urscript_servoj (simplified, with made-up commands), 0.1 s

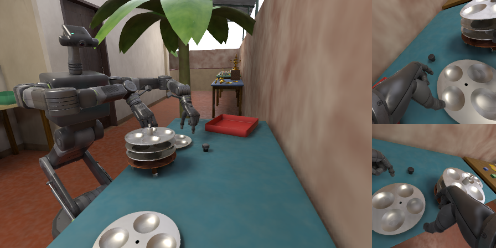R joints 100 3 -90 103 -128 95 -61, 473 115 104, 7 24 -97, 96 -28 0, 51, tips 15 2 124, 15 92 125, 6 43 74, -10 40 66, -22 39 59. L joints 98 68 -93 100 87 -47 21, 553 295 67, -6 -20 -98, -96 27 0, 56, tips 15 2 124, 15 -95 126, 6 -44 74, -10 -41 66, -21 -39 59. Torso joints 177. Base. Camera 1149 -514 407, -57 76 -30, 81 59 -3
right: servoj([1.7497, 0.0525, -1.5633, 1.7987, -2.2426, 1.6619, -1.0619])
right: rq_move(121)
right: set_thumb([0.015, 0.002, 0.124])
right: set_index([0.015, 0.092, 0.125])
right: set_middle([0.006, 0.043, 0.074])
right: set_ring([-0.010, 0.040, 0.066])
right: set_little([-0.022, 0.039, 0.059])
left: servoj([1.7078, 1.1858, -1.6195, 1.7513, 1.5233, -0.8173, 0.3669])
left: rq_move(106)
left: set_thumb([0.015, 0.002, 0.124])
left: set_index([0.015, -0.095, 0.126])
left: set_middle([0.006, -0.044, 0.074])
left: set_ring([-0.010, -0.041, 0.066])
left: set_little([-0.021, -0.039, 0.059])
set_torso([0.177])
set_base([0.000, 0.000, 0.0000])

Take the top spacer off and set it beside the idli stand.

right: servoj([1.8226, 0.0951, -1.4549, 1.8167, -2.1606, 1.6671, -1.1543])
right: rq_move(135)
right: set_thumb([0.015, 0.005, 0.124])
right: set_index([0.015, 0.089, 0.125])
right: set_ring([-0.011, 0.040, 0.066])
left: servoj([1.7739, 1.1105, -1.6027, 1.7972, 1.4108, -0.9021, 0.6100])
left: rq_move(107)
left: set_thumb([0.015, 0.001, 0.124])
set_torso([0.174])
set_base([0.000, 0.000, 0.0001])
